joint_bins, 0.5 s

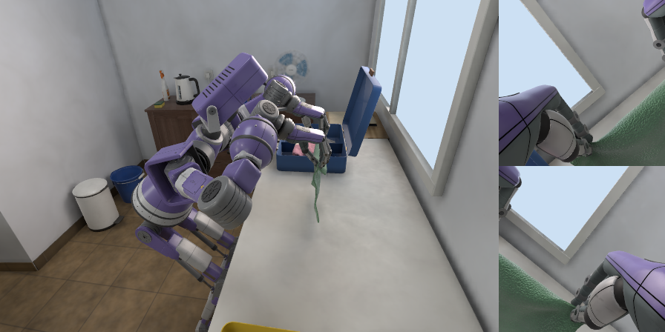R joints 141 49 -68 128 66 -93 67, 503 -113 261, 32 1 -95, 94 13 32, 1, tips 16 38 125, 22 53 126, 2 54 126, -13 47 121. L joints 147 41 -75 126 66 -94 76, 501 69 259, 32 0 -95, -94 11 -31, 0, tips 15 -39 125, 22 -51 126, 6 -51 125, -13 -47 121. Torso joints 290. Base. Camera 499 -897 690, -23 84 -49, 97 22 -7

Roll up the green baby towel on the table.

127 124 130 116 152 121 123 0 128 128 128 128 128 128 128 128 128 128 128 128 125 124 132 116 153 123 122 0 128 128 128 128 128 128 128 128 128 128 128 128 128 128 128 128
